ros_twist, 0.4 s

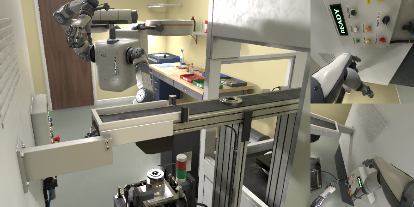R 380 50 855, 0 0 -100, 100 0 0, 96, tips 15 -12 123, 21 106 124, 4 106 125, -13 107 122, -28 104 102. L 413 95 360, 81 38 -44, -57 68 -46, 72, tips 15 12 123, 15 -106 124, 6 -44 74, -10 -40 66, -22 -39 60. Camera 1443 880 998, -87 -38 -32, -40 92 0

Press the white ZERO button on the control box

right_twist: {linear: {x: 0.000, y: 0.000, z: 0.000}, angular: {x: 0.00, y: 0.00, z: 0.00}}
right_gripper: {position: 0.096}
right_thumb: {thumb_x: 0.000, thumb_y: 0.000, thumb_z: 0.000}
right_index: {index_x: 0.000, index_y: 0.000, index_z: 0.000}
right_middle: {middle_x: 0.000, middle_y: 0.000, middle_z: 0.000}
right_ring: {ring_x: 0.000, ring_y: 0.000, ring_z: 0.000}
right_little: {little_x: 0.000, little_y: 0.000, little_z: 0.000}
left_twist: {linear: {x: 0.054, y: -0.135, z: 0.042}, angular: {x: -0.04, y: -0.24, z: -0.65}}
left_gripper: {position: 0.071}
left_thumb: {thumb_x: 0.000, thumb_y: 0.000, thumb_z: 0.000}
left_index: {index_x: 0.000, index_y: 0.000, index_z: 0.000}
left_middle: {middle_x: 0.000, middle_y: 0.000, middle_z: 0.000}
left_ring: {ring_x: 0.000, ring_y: 0.000, ring_z: 0.000}
left_little: {little_x: 0.000, little_y: 0.000, little_z: 0.000}
